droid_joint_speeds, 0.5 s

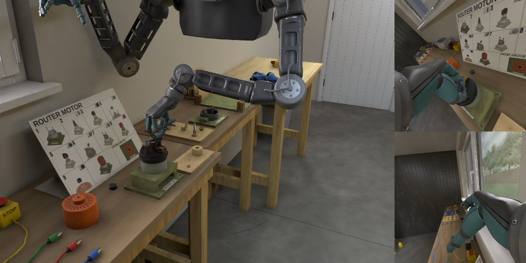R joints 7 27 28 142 49 -78 44, 475 -318 1425, 56 55 -62, 83 -40 39, 96, tips 15 -12 123, 21 106 124, 4 106 125, -13 107 122. L joints 27 18 -77 112 1 -76 53, 347 -86 1023, 0 0 -100, -88 48 0, 13, tips 16 -31 123, 24 -60 125, 5 -59 125, -10 -41 62. Torso joints 756. Base. Camera 1327 596 1548, -81 -43 -40, -47 88 -1

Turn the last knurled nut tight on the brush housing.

[0.00, 0.00, 0.00, 0.00, 0.00, 0.00, 0.00, 0.00, 0.000, 0.000, 0.000, 0.000, 0.000, 0.000, 0.000, 0.000, 0.000, 0.000, 0.000, 0.000, 0.74, 0.19, -0.37, -0.27, 1.83, 0.87, -2.11, 1.00, -0.002, -0.006, -0.002, -0.002, 0.004, -0.002, 0.000, 0.005, -0.003, 0.000, -0.002, -0.007, -0.001, 0.000, 0.000, 0.000]
